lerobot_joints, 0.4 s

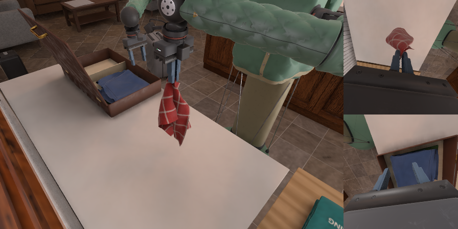R joints 95 82 -95 125 97 -82 -48, 585 -428 222, 1 18 -98, 100 0 1, 60. L joints 103 28 -88 99 102 -95 -19, 758 3 393, 1 -1 -100, -100 0 -1, 7. Torso joints 685. Base. Camera 1145 394 736, -52 -53 -67, -72 69 1
{"right_j1.pos": 94.9, "right_j2.pos": 81.9, "right_j3.pos": -95.4, "right_j4.pos": 124.6, "right_j5.pos": 97.1, "right_j6.pos": -81.8, "right_j7.pos": -47.8, "right_grip.pos": 54, "left_j1.pos": 103.0, "left_j2.pos": 28.2, "left_j3.pos": -88.2, "left_j4.pos": 98.5, "left_j5.pos": 101.8, "left_j6.pos": -95.3, "left_j7.pos": -19.1, "left_grip.pos": 7, "t1.pos": 684.6, "forward.pos": 0.0, "left.pos": 0.0, "turn_left.pos": 0.0}

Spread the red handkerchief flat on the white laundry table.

{"right_j1.pos": 94.9, "right_j2.pos": 81.9, "right_j3.pos": -95.4, "right_j4.pos": 124.7, "right_j5.pos": 97.1, "right_j6.pos": -81.8, "right_j7.pos": -47.7, "right_grip.pos": 54, "left_j1.pos": 102.9, "left_j2.pos": 28.2, "left_j3.pos": -88.2, "left_j4.pos": 98.6, "left_j5.pos": 101.8, "left_j6.pos": -95.3, "left_j7.pos": -19.1, "left_grip.pos": 6, "t1.pos": 684.6, "forward.pos": 0.1, "left.pos": 0.1, "turn_left.pos": 0.0}
